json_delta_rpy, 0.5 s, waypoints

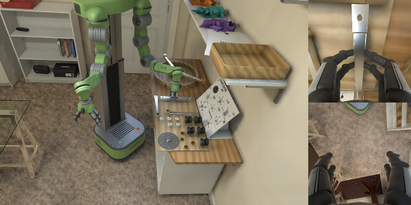R 326 -512 975, 0 0 -100, 86 52 0, 126, tips 18 -74 147, 18 74 147, -18 74 147, -18 -74 147. L 463 205 835, 0 0 -100, -71 70 0, 19, tips 18 16 145, 18 -18 146, -18 -17 146, -18 16 145. Base. Camera 1225 -994 1978, -47 59 -65, 74 67 7

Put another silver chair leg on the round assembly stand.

{"right": {"position": {"x": -0.5, "y": 0.0, "z": 0.2}}, "left": {"position": {"x": -37.7, "y": 110.8, "z": 46.3}, "rotation": {"roll": 0.3, "pitch": 0.3, "yaw": 9.1}, "grip": 0.03, "thumb": {"thumb_x": -0.1, "thumb_y": -36.3, "thumb_z": -24.5}, "index": {"index_x": 0.0, "index_y": 51.3, "index_z": -39.0}, "middle": {"middle_x": 0.0, "middle_y": 52.1, "middle_z": -41.0}, "ring": {"ring_x": 0.0, "ring_y": -48.5, "ring_z": -38.7}}, "base": {"forward": 0.1, "left": -0.2, "turn_left": 0.0}}
